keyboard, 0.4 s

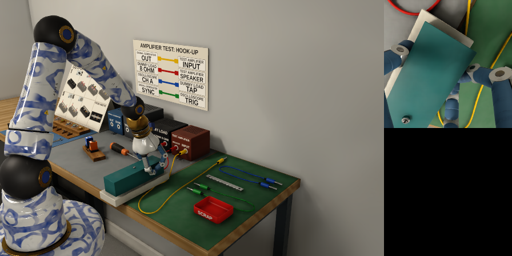R -137 571 1131, 20 95 23, 76 0 -65, 42, tips 0 -52 146, 1 16 135, -13 15 140. Base. Camera 631, 0 35 94, 100 1 0

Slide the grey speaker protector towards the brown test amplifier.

> d17 r1 w15 e1 x15
